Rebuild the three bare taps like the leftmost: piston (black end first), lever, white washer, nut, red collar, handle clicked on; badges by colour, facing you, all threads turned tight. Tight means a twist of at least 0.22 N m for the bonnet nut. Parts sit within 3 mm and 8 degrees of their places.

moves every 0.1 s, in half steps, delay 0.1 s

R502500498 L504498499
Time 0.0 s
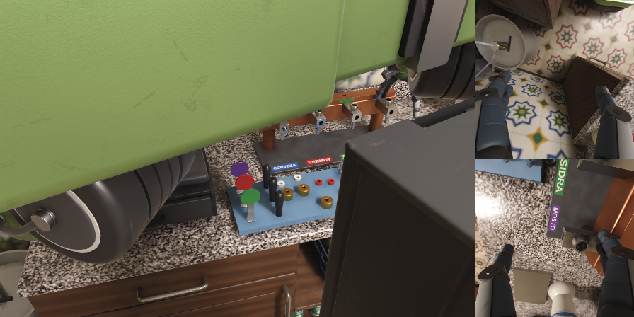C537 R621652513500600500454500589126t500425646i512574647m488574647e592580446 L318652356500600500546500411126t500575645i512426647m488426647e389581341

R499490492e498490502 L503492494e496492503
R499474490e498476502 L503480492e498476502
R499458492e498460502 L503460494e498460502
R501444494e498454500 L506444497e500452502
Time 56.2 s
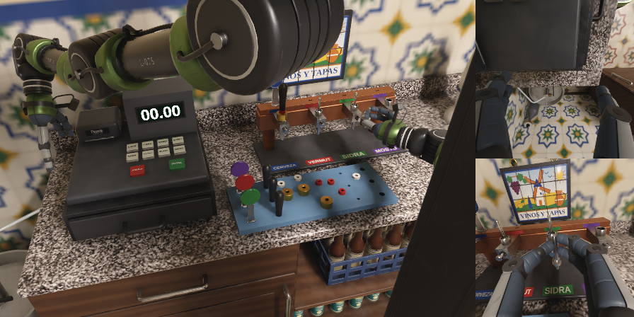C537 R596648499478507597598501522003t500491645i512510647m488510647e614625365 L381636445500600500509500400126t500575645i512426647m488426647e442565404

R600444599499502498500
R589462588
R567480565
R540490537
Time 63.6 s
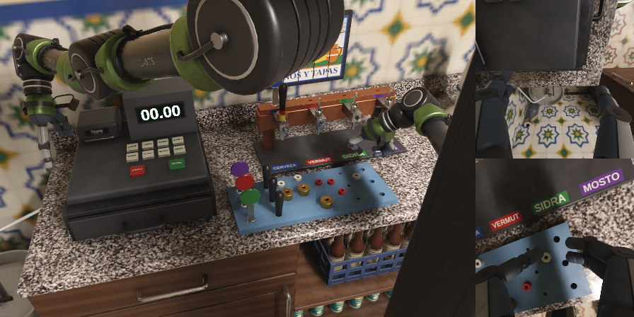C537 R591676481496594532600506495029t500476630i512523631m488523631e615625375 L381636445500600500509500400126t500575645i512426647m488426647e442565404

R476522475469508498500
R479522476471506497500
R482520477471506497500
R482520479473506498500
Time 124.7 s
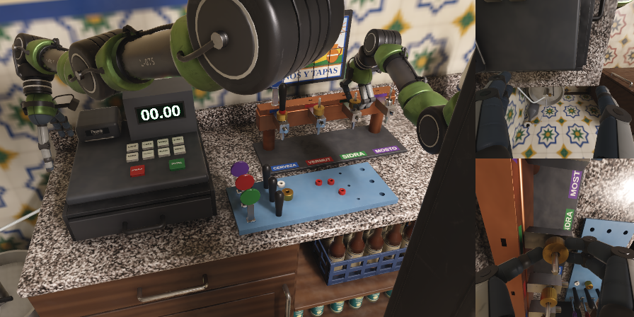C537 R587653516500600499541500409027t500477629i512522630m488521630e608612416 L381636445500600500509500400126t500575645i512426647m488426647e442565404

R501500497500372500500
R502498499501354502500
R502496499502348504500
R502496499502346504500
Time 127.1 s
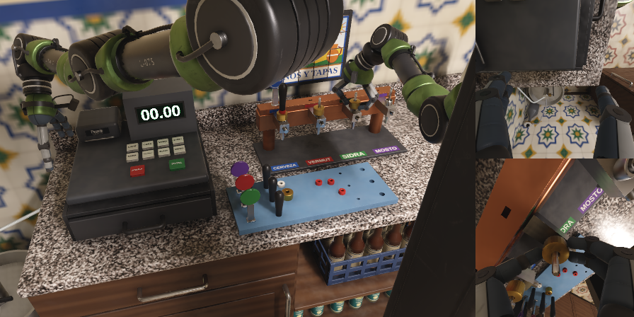C537 R587654516501600499589498455032t500476628i512525630m488525630e610609421 L381636445500600500509500400126t500575645i512426647m488426647e442565404

R501496497502344504500
R501496497500352504500t500502502i500496500m500496500
R498494496499392503500t500501500i500497499m500497499
R498494496499446503500t500511495i500490496m500490496
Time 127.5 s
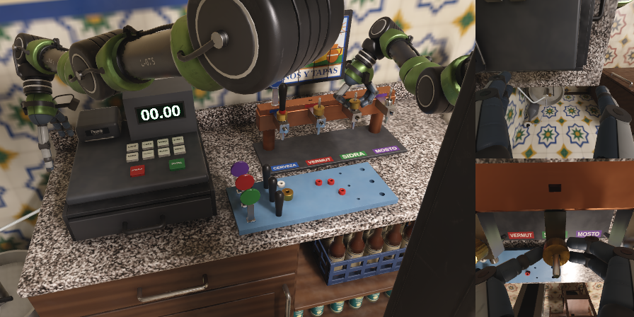C537 R587654516501600501593499537030t500477629i512523630m488524630e610599434 L381636445500600500509500400126t500575645i512426647m488426647e442565404

R501496497498522501500t500518489i500486493m500486493
R501498497500586500500t500515491i500487494m500486494
R501498497500630500500t500513493i500488495
R501496497501648502500t500509496i500491497m500490496
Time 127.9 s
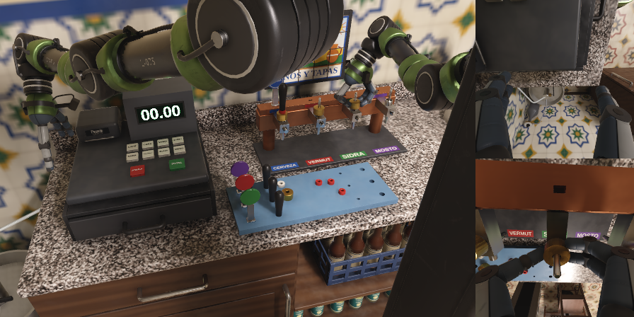C537 R587654516501600500597499525025t500480627i512522630m488522630e610598435 L381636445500600500509500400126t500575645i512426647m488426647e443565404

R501496497502654504500
R501496497502656504500i500490496
R500498496502656504500t500511495m500489495
R500496496503648503500t500508497i500493497m500492497
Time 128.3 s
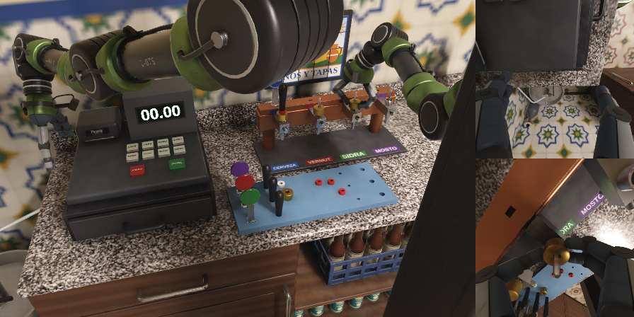C537 R587654516501600499582498443025t500480627i512521630m488522630e610608422 L381636445500600500509500400126t500575645i512426647m488426647e442565404

R500496496505608502500t500503499i500498499m500498499
R498496496504554500500t500499500i500501500m500501500
R500498496503478501500t500498499i500502500m500503500
R500500496500414500500i500503500
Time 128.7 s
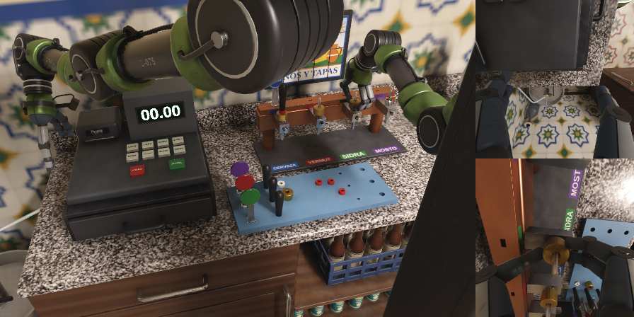C537 R587654516500600499541500409027t500478628i512522630m488522630e608612416 L381636445500600500509500400126t500575645i512426647m488426647e443565404

R501500497500372500500i500502500
R502500499503354501500
R502496499503348503500m500501500
R502496499502346504500
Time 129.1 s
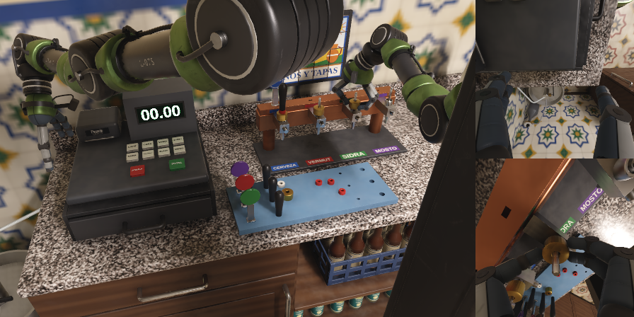C537 R587654516501600499589498455031t500477627i512525630m488524630e610609421 L381636445500600500509500400126t500575645i512426647m488426647e442565404

R502496499502344504500
R501496497500352504500t500501502i500496500m500496500
R500494496500392504500t500503500i500496499m500496499
R500494496499446503500t500514493i500488495m500487495
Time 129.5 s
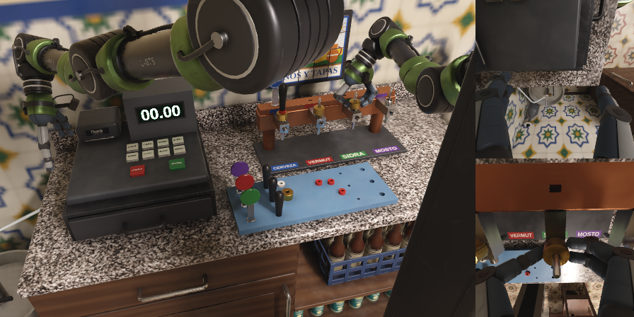C537 R587654516501600501593499537029t500477628i512523630m488523630e610599434 L381636445500600500509500400126t500575645i512426647m488426647e442565404

R501496497498522501500t500523484i500481490m500481490
R501498497500586500500t500520487i500482491
R501496497500630500500t500517490i500483492m500483492
R501496497501648502500t500515492i500485493m500485493
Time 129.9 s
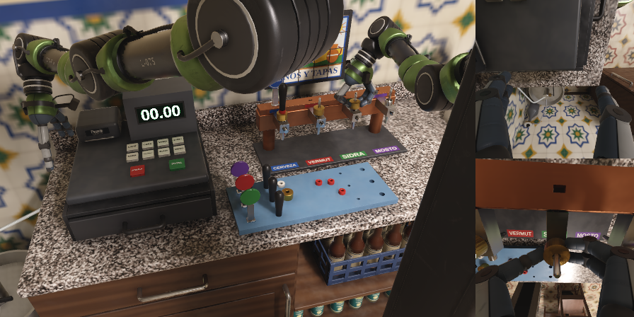C537 R587654516501600500597499525025t500480627i512522630m488522630e610598435 L381636445500600500509500400126t500575645i512426647m488426647e443566404

R501496497500654504500t500513493i500487494m500487494
R501496497502656504500t500511495i500488495m500488495
R501496497502656504500i500489495m500489495
R500496496503646503500t500510496i500490496
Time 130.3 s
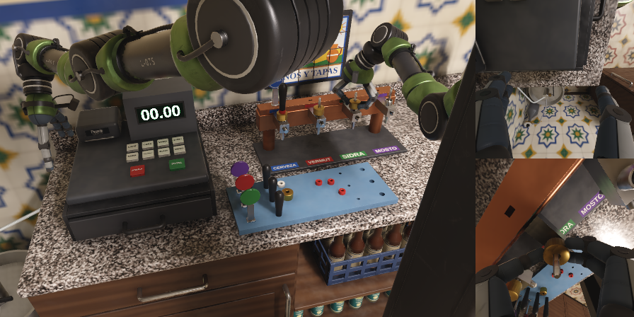C537 R587654516502600498582498443025t500480627i512522630m488522630e610608422 L381636445500600500509500400126t500575645i512426647m488426647e442565404

R501496497505606502500t500509496i500491496m500491496
R498496496505560502500t500509496
Rt500508497i500492497m500492497
Rm500493497
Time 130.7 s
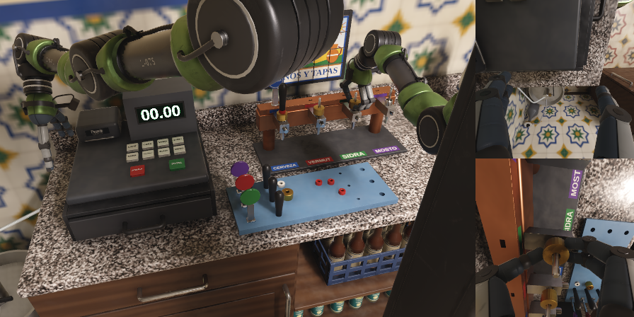C537 R587654516500600499540499408025t500479628i512521630m488521630e608612416 L381636445500600500509500400126t500575645i512426647m488426647e443566404

Rt500507497i500493497
Rm500494497
Rt500506497i500494497
R501498497
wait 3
R500498496500502500500t500504498i500496498m500497498
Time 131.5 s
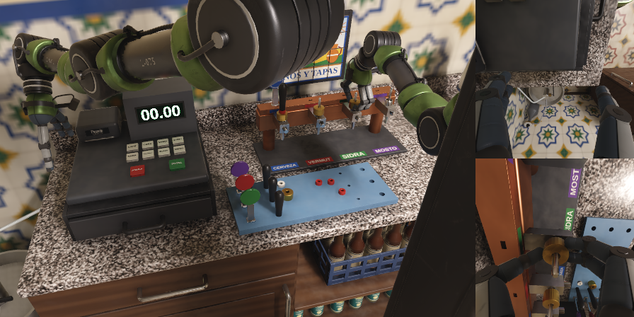C537 R587654516500600500537500407026t500478628i512521631m488521631e608613415 L381636445500600500509500400126t500575645i512426647m488426647e442565404

R498498496500494500500t500501500i500499500m500499500
R498498496500454500500t500499500i500501500m500501500
R500498496499406498500t500497500i500503500m500503500
R500498496500370500500
R501498497501352502500m500503500
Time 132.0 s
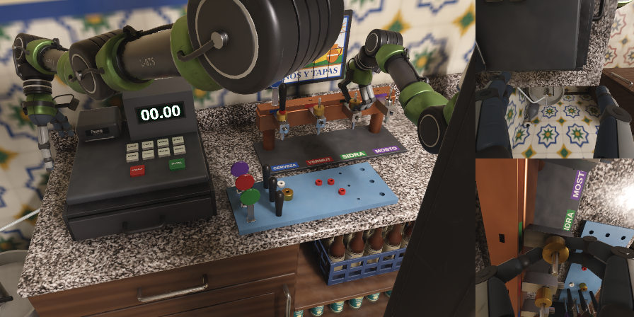C537 R587654516500600499555499417029t500476629i512523631m488522631e608612417 L381636445500600500509500400126t500575645i512426647m488426647e442565404

R502496499502346504500i500501500
R503498501502344504500
R502496499502344504500
R499496498500354504500t500503501i500496500m500496500
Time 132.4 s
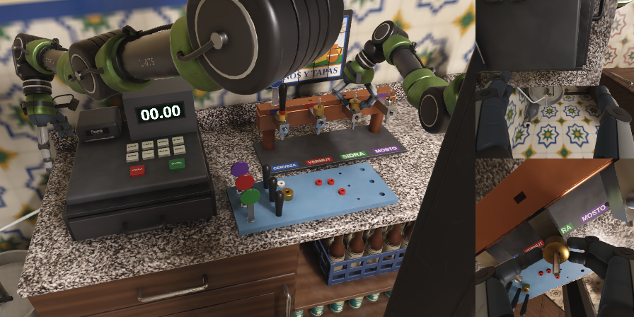C537 R587654516501600499599498486032t500475628i512525631m488524631e611605427 L381636445500600500509500400126t500575645i512426647m488426647e442565404

R498494496500394504500t500502500i500497499m500497499
R500496496499446503500t500511495i500490496m500491496
R501496497500522500500t500502499i500498499m500498499
R501498497500586500500t500507497i500493498m500493498
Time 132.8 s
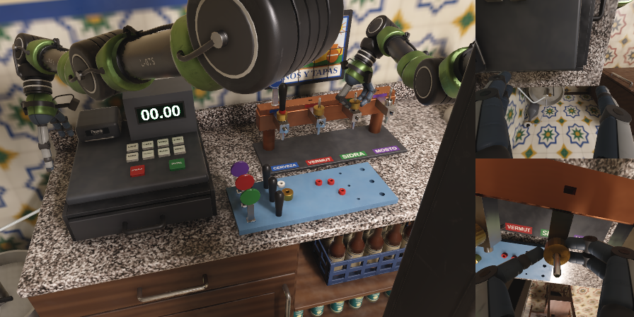C537 R587654516500600500587500549027t500478628i512522630m488523630e610595437 L381636445500600500509500400126t500575645i512426647m488426647e443565404

R501498497500630500500t500511495i500490496m500489496
R501496497501648502500t500508496i500493497m500492497
R500496496501654502500t500508496i500492497m500491496
R500496496501656502500
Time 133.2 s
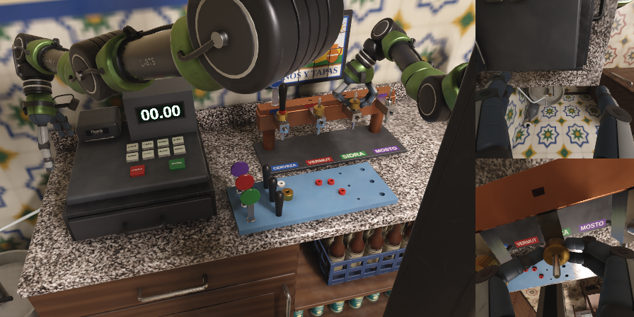C537 R587654516501600500600499504025t500479628i512521630m488522630e611604429 L381636445500600500509500400126t500575645i512426647m488426647e442566404

R500496496503656501500t500509496
R500496496503648503500t500507497i500494497m500494497
R498496496505608502500t500502499i500498499m500498499
R498496496505554502500t500499500i500501500m500501500
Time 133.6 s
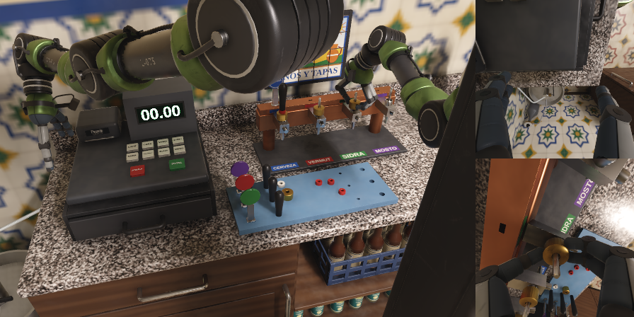C537 R587654516501600498560498420025t500479628i512521630m488521630e609611418 L381636445500600500509500400126t500575645i512426647m488426647e442565404

R498498496504478500500t500498500i500503500m500503500
R500498496502414499500i500503500m500504501
R501500497502372499500t500499499m500503500
R502498499501354502500
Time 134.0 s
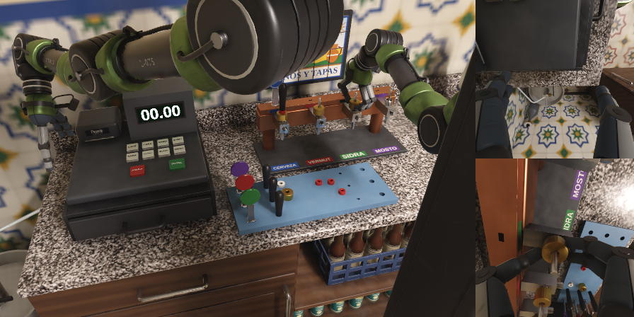C537 R587654516500600499556499417030t500476628i512523631m488523630e608612417 L381636445500600500509500400126t500575645i512426647m488426647e442565404

R503498501502348504500
R503496501502346504500
R502496499502344504500t500500501
R501494497500352504500t500502502i500496500m500496500
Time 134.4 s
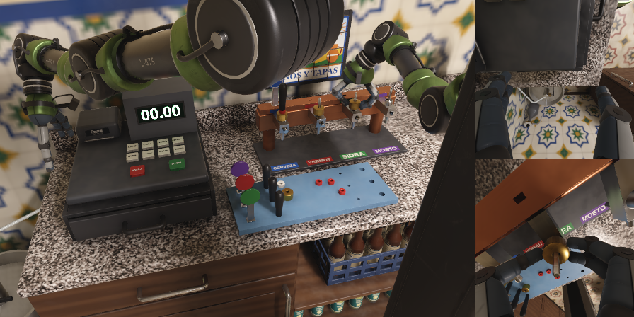C537 R587654516501600499597498475032t500476628i512525631m488525630e611605427 L381636445500600500509500400126t500575645i512426647m488426647e442565404

R500494496499392503500t500501500i500497499m500498499
R498494496499446503500t500511495i500490496m500490497
R500498496500524500500t500502499i500498499m500498499
R501498497500586500500t500508497i500493498m500493498
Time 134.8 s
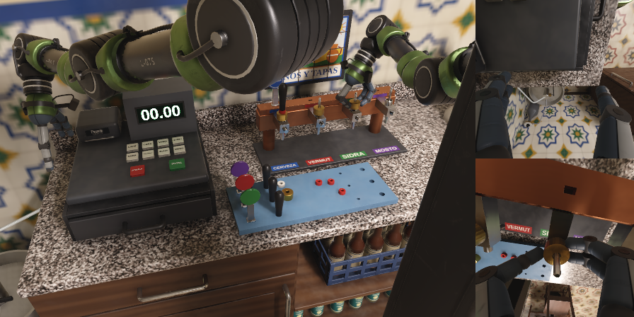C537 R587654516500600500587500549027t500478628i512522630m488523630e610595438 L381636445500600500509500400126t500575645i512426647m488426647e443565404

R501498497500630500500t500513493i500488495m500488495
R501498497501648502500t500514492
R501498497501654502500t500513493m500488495
R500498496502656504500t500512495i500489496m500489496
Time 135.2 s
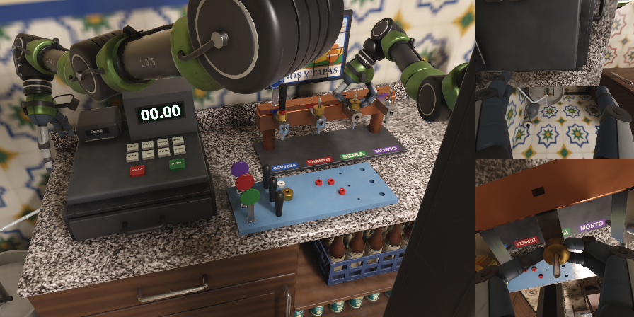C537 R587654516502600500600498494025t500480627i512521630m488522630e611604429 L381636445500600500509500400126t500575645i512426647m488426647e442566404

R500496496503656503500t500510495i500490496m500490496
R500496496503648503500t500508497i500493497m500493497
R498496496505608502500t500503499i500498499m500498499
R498496496505554502500t500500499i500501500m500501500
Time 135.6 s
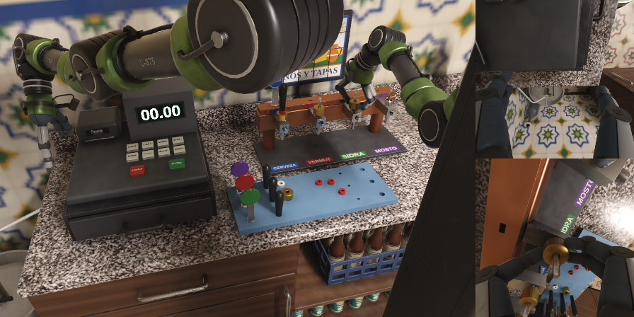C537 R587654516501600498560498420025t500479628i512521630m488521630e609611418 L381636445500600500509500400126t500575645i512426647m488426647e442565404

R498498496503478501500t500498499i500502500m500503500
R500498496502414499500t500498499i500503500
R501498497500372500500
R502500499501354502500
